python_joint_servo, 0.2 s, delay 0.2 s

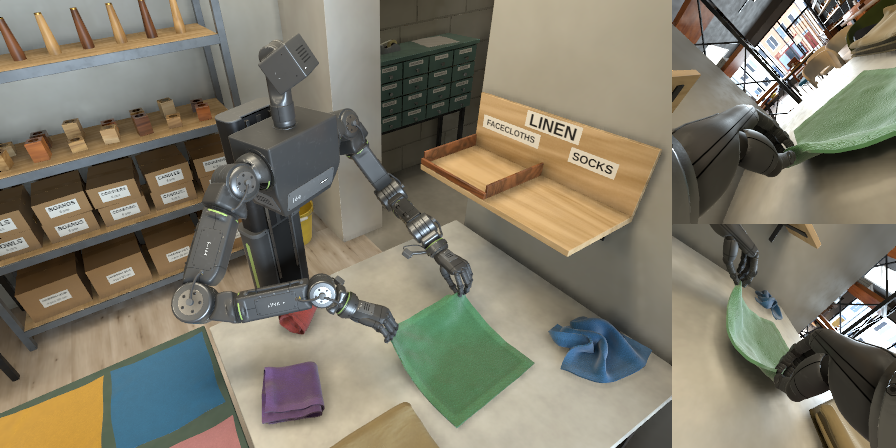R joints 18 53 -42 120 25 -43 32, 489 -159 94, 28 15 -95, 84 44 32, 1, tips 13 37 101, 17 49 104, 3 51 104, -11 49 102, -23 50 92. L joints 20 22 -37 105 1 -50 32, 570 71 92, 42 -12 -90, -86 26 -43, 2, tips 14 -35 103, 18 -50 105, 3 -50 105, -11 -46 102, -23 -47 92. Torso joints 716. Base. Camera 865 -701 907, -56 59 -58, 76 64 -8
right.servo_j([0.320, 0.918, -0.729, 2.099, 0.431, -0.749, 0.560])
right.gripper.move(0.001)
right.move_thumb(0.013, 0.037, 0.101)
right.move_index(0.017, 0.049, 0.104)
right.move_middle(0.003, 0.051, 0.104)
right.move_ring(-0.011, 0.049, 0.102)
right.move_little(-0.023, 0.050, 0.092)
left.servo_j([0.355, 0.385, -0.650, 1.826, 0.024, -0.871, 0.558])
left.gripper.move(0.002)
left.move_thumb(0.014, -0.035, 0.103)
left.move_index(0.018, -0.050, 0.105)
left.move_middle(0.003, -0.050, 0.105)
left.move_ring(-0.011, -0.046, 0.102)
left.move_little(-0.023, -0.047, 0.092)
torso.move(0.716)
base.move(0.000, 0.000, 0.000)

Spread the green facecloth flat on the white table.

right.servo_j([0.326, 0.915, -0.732, 2.087, 0.439, -0.745, 0.554])
right.gripper.move(0.000)
right.move_thumb(0.014, 0.039, 0.100)
right.move_index(0.017, 0.047, 0.103)
left.servo_j([0.361, 0.381, -0.652, 1.814, 0.026, -0.868, 0.556])
left.gripper.move(0.000)
left.move_thumb(0.013, -0.041, 0.101)
left.move_index(0.018, -0.044, 0.103)
left.move_middle(0.003, -0.048, 0.104)
base.move(-0.042, 0.024, -0.021)
